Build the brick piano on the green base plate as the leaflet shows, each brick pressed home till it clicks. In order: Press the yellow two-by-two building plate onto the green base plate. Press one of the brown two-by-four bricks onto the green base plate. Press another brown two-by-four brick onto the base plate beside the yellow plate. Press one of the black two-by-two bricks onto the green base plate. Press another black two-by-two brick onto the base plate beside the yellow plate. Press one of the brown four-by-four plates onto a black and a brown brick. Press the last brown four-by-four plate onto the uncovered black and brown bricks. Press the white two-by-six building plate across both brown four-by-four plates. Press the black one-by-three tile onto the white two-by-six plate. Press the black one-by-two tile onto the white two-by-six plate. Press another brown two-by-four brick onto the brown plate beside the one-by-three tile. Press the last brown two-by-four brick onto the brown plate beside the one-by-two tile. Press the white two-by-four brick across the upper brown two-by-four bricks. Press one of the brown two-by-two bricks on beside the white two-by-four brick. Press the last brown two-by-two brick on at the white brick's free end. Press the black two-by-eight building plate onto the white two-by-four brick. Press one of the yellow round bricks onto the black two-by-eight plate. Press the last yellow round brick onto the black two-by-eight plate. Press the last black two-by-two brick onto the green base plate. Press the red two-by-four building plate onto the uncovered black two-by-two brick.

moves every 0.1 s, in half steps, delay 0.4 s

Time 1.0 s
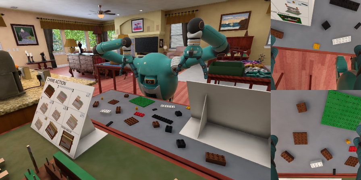C519 R488561505500600500585500448126t500425646i512574647m488574647e426516544 L576545427500600500414500551126t500575645i512426647m488426647e632516465

hold
R500496500 L500496500
R500484500e500506490 L500484500e499498494
R502468502e499502485 L500468502e498488491
R502458500498500502500e502486490 L500458502500500502500e499474496
R500450500e505476495 L502448502e497468497
R500446502e507472497 L502446502e495466497
R500452502e506468501 L500452500498500500500e496464499
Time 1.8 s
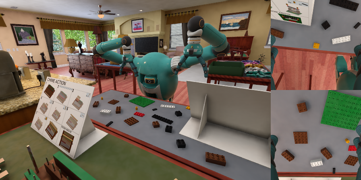C519 R488557505500600500585500448126t500425646i512574647m488574647e426516542 L576541427500600499414500551126t500575645i512426647m488426647e632515464

R502458500e507466504 L500458500e500462502
R502456500e508462508 L502456502e501458504
R502452500498500502500e510458510 L502452502500500502500e501454506
R502452500e509458514 L500452502e500452508
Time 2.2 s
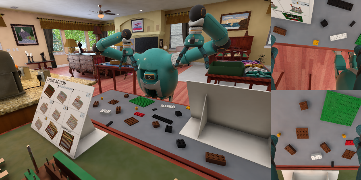C519 R488545505500600499585500448126t500425646i512574647m488574647e427510541 L577529427499600498414500551126t500575645i512426647m488426647e631507464

R500456500e511458517 L500458502e498454510
R500462500e511464517 L500462500e496460507
R500466500e512470517 L500466498e494464507
R498466500500500498500e515470522 L498468498e493462511
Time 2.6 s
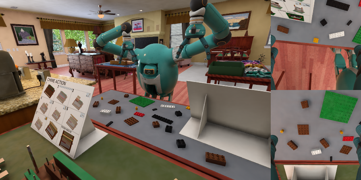C519 R488535505499600498585500448126t500425646i512574647m488574647e429501544 L577518428498600498414500551126t500575645i512426647m488426647e631497465

R498478498502500498500e517478524 L497482497502500498500e491464512
R497496495504500499500e513496513 L495500495e490480508
R497508495502500498500e504512501 L495512493502500498500
hold
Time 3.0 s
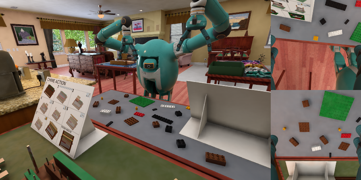C519 R488526505499600498585500448126t500425646i512574647m488574647e432493548 L577510428498600498414500551126t500575645i512426647m488426647e630488467

hold
hold
R502496502
hold
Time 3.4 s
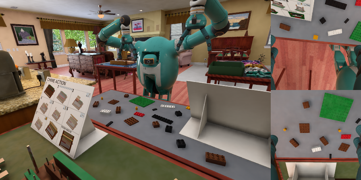C519 R488528505501600501585500448126t500425646i512574647m488574647e434494549 L576512426500600500414500551126t500575645i512426647m488426647e628487467

hold
hold
R502498502500500500500
hold
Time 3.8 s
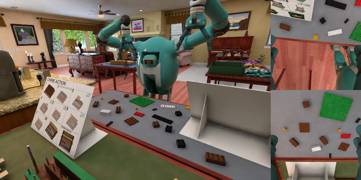C519 R488527505500600500585500448126t500425646i512574647m488574647e434494549 L576511427499600500414500551126t500575645i512426647m488426647e628486468

R500498500
hold
hold
hold
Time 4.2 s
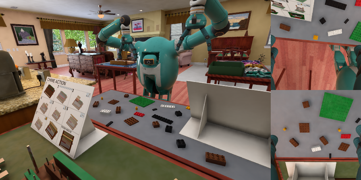C519 R488527505500600500585500448126t500425646i512574647m488574647e434494549 L576511427499600499414500551126t500575645i512426647m488426647e628486468

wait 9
R494506499500498500500t500507500i500493500m500493500 L506500499500494500500
R485518494500496500500t500512500i500488500m500488500e491498512 L513502499500486500500e508492508
R470534489500494500500t500511500i500489500m500489500e484492525 L521504497500474498500e517484514
R457548484500490500500t500509499i500490499m500490499e481494530 L530504497500462500500e524482520
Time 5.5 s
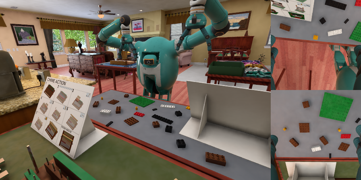C519 R488526505500600500585500448126t500425646i512574647m488574647e434494549 L576511427499600499414500551126t500575645i512426647m488426647e628486468

R441566478500484500500t500507500i500489500m500489500e477520528 L540508497500452500500e530490519
R431578472500482500500t500506500i500489500m500489500e474542523 L546510494500444500500
R423588470500482500500t500506500i500488500m500488500e475552521 L549512493500442500500
R421590470498482502500t500507500i500489497m500489497e479552520 L549512493500442500500
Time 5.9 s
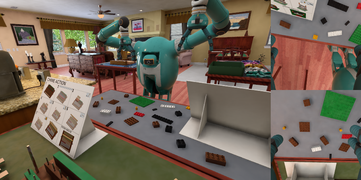C519 R483532503500600501587500451107t500437646i512561647m488561647e431493553 L580511426500600500407500538126t500575645i512426647m488426647e632484470

R421588470498480502500t500507500i500489492m500489492e486548517 L550508495500440500500
R423590470500480500500t500508499i500487485m500487485e490546510 L550510497502440498500
R423592468500480500500t500509497i500488487m500488487e495546505 L548512495502440498500
R421592468498480502500t500509493i500496493m500496493e498554502 L549514493500440498500
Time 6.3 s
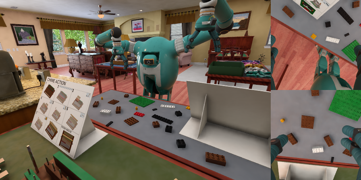C519 R467550497501600501593500463085t500445646i512547647m488547647e426503558 L590514425500600500400500496126t500575645i512426647m488426647e639484475

R421588468498480502500t500509490i500497497m500497497 L551508493498442500500
R423592470500480500500t500512487 L548512495500442500500
R425588470498480502500t500510495i500499499m500499499 L548510495500440500500
R429584471498482502500t500508500i500493498m500493498 L549512493500440500500
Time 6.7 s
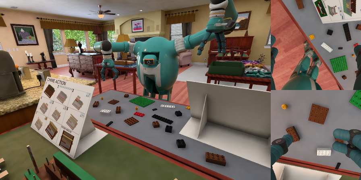C519 R450570490501600501598500478058t500456644i512531632m488531632e424514559 L601516424500600500412500452126t500575645i512426647m488426647e645485479

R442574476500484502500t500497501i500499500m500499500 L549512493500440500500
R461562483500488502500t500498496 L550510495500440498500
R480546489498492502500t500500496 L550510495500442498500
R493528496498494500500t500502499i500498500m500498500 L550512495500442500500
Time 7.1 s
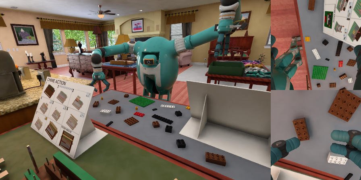C519 R433590483500600501600500493043t500469633i512530630m488530630e427525556 L612519423499600500443500418126t500575645i512426647m488426647e650486482

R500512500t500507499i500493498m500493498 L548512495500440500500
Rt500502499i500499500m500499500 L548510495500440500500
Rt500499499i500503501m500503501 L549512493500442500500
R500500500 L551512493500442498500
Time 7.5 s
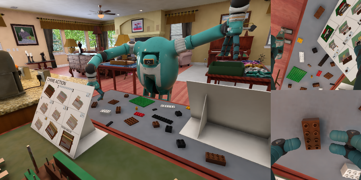C519 R425603480500600500600500501042t500469630i512528630m488528630e430530553 L623521422500600500485500401126t500575645i512426647m488426647e654487486

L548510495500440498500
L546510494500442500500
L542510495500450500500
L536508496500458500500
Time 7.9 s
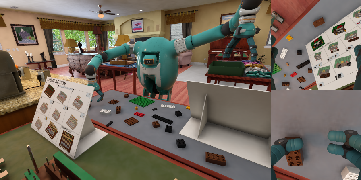C519 R425604480500600500600500502039t500471630i512527630m488527630e430531553 L634524421500600500530500405126t500575645i512426647m488426647e656488489

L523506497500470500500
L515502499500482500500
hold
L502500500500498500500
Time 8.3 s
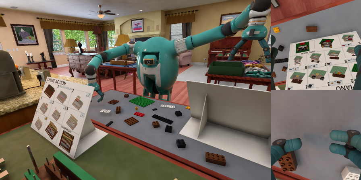C519 R425604480500600500600500502041t500470630i512528631m488528631e430531553 L644526420500600500566500425126t500575645i512426647m488426647e658488490

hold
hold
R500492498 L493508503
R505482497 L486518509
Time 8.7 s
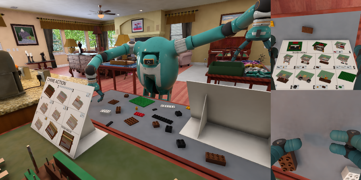C519 R425604480500600500600500502042t500470630i512528631m488528631e430531553 L647527420499600500575500434126t500575645i512426647m488426647e658488490

R519480490 L475534519
R535484479 L463548526
R557490468 L449566535500498500500
R571494457 L439580541
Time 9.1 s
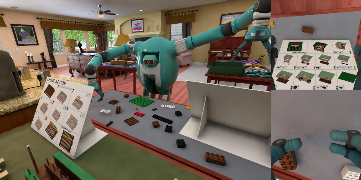C519 R426602480500600500600500502042t500470630i512528631m488529631e430530553 L645529421500600500575500434126t500575645i512426647m488426647e659488491

R581500453500498500500e542498452 L434588546502498500500
R583500451e547496449 L430590547
R583500451 L430590547500498500500
R585502452 L432590548
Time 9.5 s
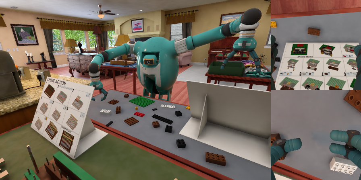C519 R437599473500600500600500502042t500470630i512528631m488529631e435530547 L634543428500600499575499434126t500575645i512426647m488426647e662488497

R581500453 L432588548500498502500
R576500456 L432590548502498502500
R561508465500498500500 L432590548
R545514475 L430590547500498500500
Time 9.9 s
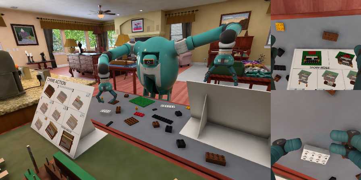C519 R456600462500600500600500503042t500470630i512529631m488529631e447530535 L619563438501600500576499435126t500575645i512426647m488426647e662489496

R524518487 L432588548e464526451
R508518494 L436582545500498502500e460526450
R500512498 L449572533500498502500
L466564525
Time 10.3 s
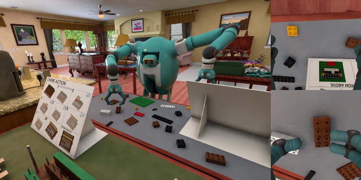C519 R470601455500600501600500504042t500470630i512529631m488529631e460531527 L603583448501600500577500436126t500575645i512426647m488426647e657494487

R500500500 L483546512
L495528505
L500512502
L500504500
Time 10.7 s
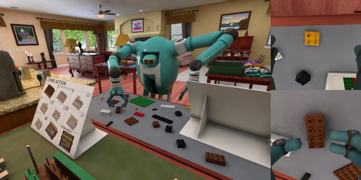C519 R471604454500600500600500504042t500470630i512529631m488529631e463532527 L591600456500600500578500437126t500575645i512426647m488426647e649500477

hold
hold
Lt500496500i500504500m500504500
Lt500488500i500512500m500512500
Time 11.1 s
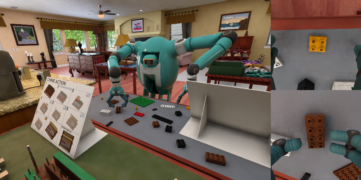C519 R471604454500600500600500504042t500470630i512529631m488529631e462532527 L591604456500600500578500437126t500575645i512426647m488426647e648502476

Lt500488500i500512500m500512500
Lt500490500i500511500m500511500
Lt500493500i500511500m500511500
Lt500495500i500511500m500511500
Lt500495500i500511500m500511500
Lt500494500i500511498m500511498
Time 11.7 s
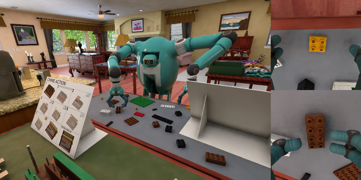C519 R471604454500600500600500504042t500470630i512529631m488529631e462532527 L591604456500600500578500437108t500563646i512438647m488438647e648502476

Lt500492499i500511493m500511493
Lt500491500i500512488m500512488
Lt500491498i500512486m500512486
Lt500491494i500509490m500509490
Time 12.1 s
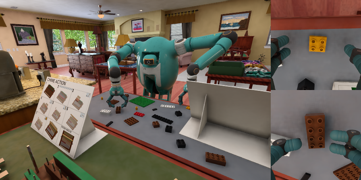C519 R471604454500600500600500504042t500470630i512529631m488529631e462532527 L591604456500600500578500437088t500556646i512451647m488451647e648502476

Lt500491491i500504495m500504495
Lt500490488i500502499m500502499
Lt500489493i500502499m500502499
Lt500491501i500507498m500507498
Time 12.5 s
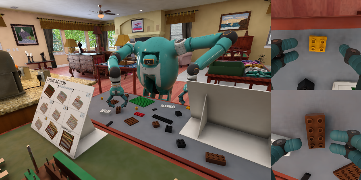C519 R471604454500600500600500504042t500470630i512529631m488529631e462532527 L591604456500600500578500437061t500545645i512468633m488468633e648502476

Lt500503502i500501500m500501500
Lt500501495i500498501m500498501
Lt500500494
Lt500497495
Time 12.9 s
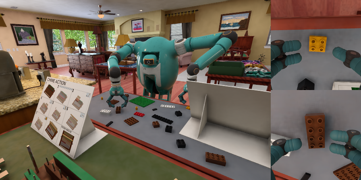C519 R471604454500600500600500504042t500470630i512529631m488529631e462532527 L591604456500600500578500437043t500532633i512471630m488471630e648502476

Lt500496500i500504499m500504499
Lt500499500i500499500m500499500
Li500499500m500499500
hold
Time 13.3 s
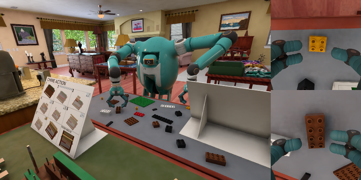C519 R471604454500600500600500504042t500470630i512529631m488529631e462532527 L591604456500600500578500437043t500531630i512471631m488471631e648502476

hold
L501506496
L501512494
L500526498
L500536500500498498500
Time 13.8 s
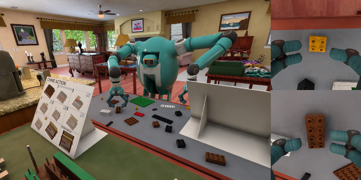C519 R471604454500600500600500504042t500470630i512529631m488529631e462532527 L591604456500600500578500437042t500530630i512471630m488471630e648502476

L500532500
L500522500500500500500
L500510500
L500506500t500496500i500504500m500504500
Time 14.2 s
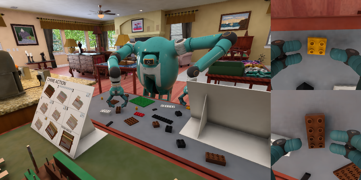C519 R471604454500600500600500504042t500470630i512529631m488529631e462532527 L591609456500600500578500437042t500530630i512471630m488471630e646505474

Lt500495500i500505500
Lm500504500
Li500504501m500504501
Lt500498501i500504501m500504501
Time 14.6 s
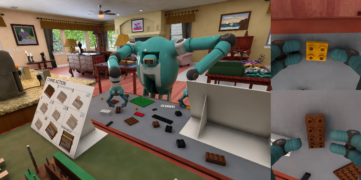C519 R471604454500600500600500504042t500470630i512529631m488529631e463532527 L591611456500600500578500438041t500530629i512472630m488471630e646506473

Lt500498501i500504501m500504501
Lt500497501i500505501m500504501
Lt500497500i500505500m500505500
Lt500501500i500501500m500500501
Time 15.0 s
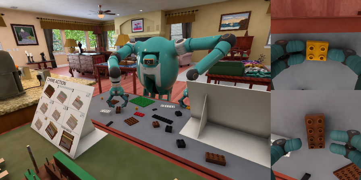C519 R471604454500600500600500504042t500470630i512529631m488529631e462532527 L591611456500600500578500437032t500525629i512477630m488476630e646507473

Lt500497499i500502499m500502499
Lt500493497i500505498m500505498
Lt500490496i500507497m500507497
hold
Lt500490496i500509497m500508497
hold
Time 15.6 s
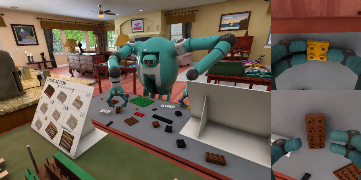C519 R471604454500600500600500504042t500470630i512529631m488529631e462532527 L591611455500600500578500437027t500524628i512480630m488480630e646507473

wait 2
L502502500
hold
L502500500
L502498500
L500494500
L498488502500506500500
L493482503500512500500
L475476511500520500500
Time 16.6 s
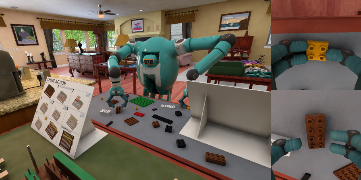C519 R471604454500600500600500504042t500470630i512529631m488529631e462532527 L591611456500600500578500437026t500523629i512481630m488480629e646506473

L454476522500532500500e477494484
L431476533500544500500e459500472
L413476541502552500500e444508465
L403476546502558500500e431512460
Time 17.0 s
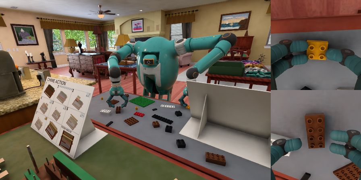C519 R471604454500600500600500504042t500470630i512529631m488529631e462532527 L590608456500600500574500433025t500523629i512481630m488481630e646505473

L399474547500560502500e419510459
L399476549500560502500e410510461
L399476549500560500500e403508467
L399480549502560500500e395506474
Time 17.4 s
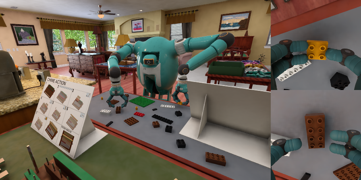C519 R471604454500600500600500504042t500470630i512529631m488529631e463532527 L573602464500600500546500411025t500523629i512481630m488481630e634506466

L399486549502560502500e391508481
L401496549502558502500e388514489
L401504547500558502500
L405516546500556502500
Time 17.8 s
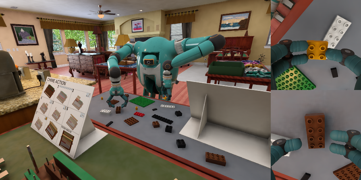C519 R471603454500600500600500504042t500470630i512529631m488529631e462531527 L550597474500600500501500400025t500523629i512481630m488481630e612508458

L410526543500554502500
L424530536500546500500
L445530526500538500500
L470528516500526502500
